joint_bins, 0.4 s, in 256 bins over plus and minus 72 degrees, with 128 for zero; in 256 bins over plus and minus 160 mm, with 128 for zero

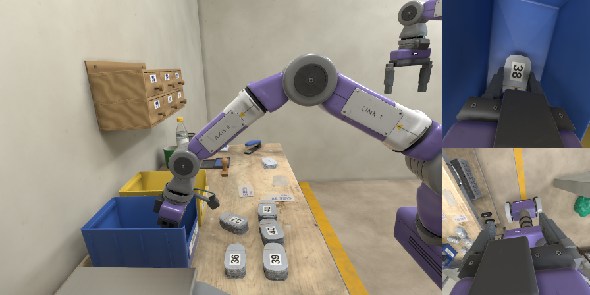R joints -47 34 -14 66 -9 92 35, 427 44 1215, 0 0 -100, 0 -100 0, 94. L joints 83 31 -7 78 4 32 -1, 50 777 921, 0 34 -94, 100 -1 0, 49. Torso joints 232. Camera -478 563 1320, 95 11 -29, 9 -99 -7

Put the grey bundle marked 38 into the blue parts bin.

128 128 128 128 128 128 128 255 128 130 128 128 128 126 128 193 128
